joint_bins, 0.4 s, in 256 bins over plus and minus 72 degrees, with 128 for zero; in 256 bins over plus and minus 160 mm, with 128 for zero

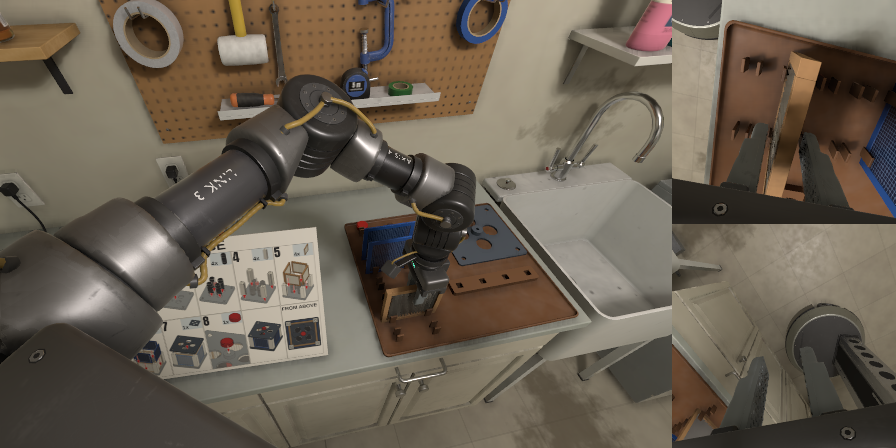R joints 138 64 -126 142 -80 18 54, 340 -390 1197, 0 0 -100, -94 -33 0, 30. L joints 93 -2 -121 79 -61 9 118, 535 29 993, 0 0 -100, 81 59 0, 30. Torso joints 895. Base. Head 25 46. Camera 123 34 1593, 63 29 -72, 42 -91 0

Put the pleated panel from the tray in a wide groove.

128 128 128 128 128 128 128 69 128 128 128 128 128 128 128 4 128 128 128 128 128 128
